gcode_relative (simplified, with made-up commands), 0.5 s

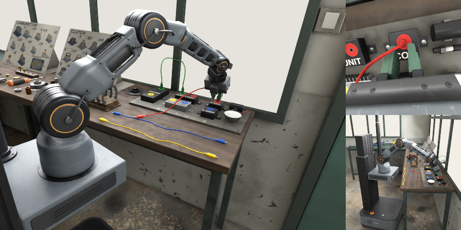R 697 -113 78, 48 11 -87, 22 -98 -1, 18. Base. Camera -188 -544 425, 72 54 -43, 63 -78 7

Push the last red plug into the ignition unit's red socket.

G91 G1 X-43.8 Y22.9 Z85.2 A1.9 B16.1 C-6.9 S45.2
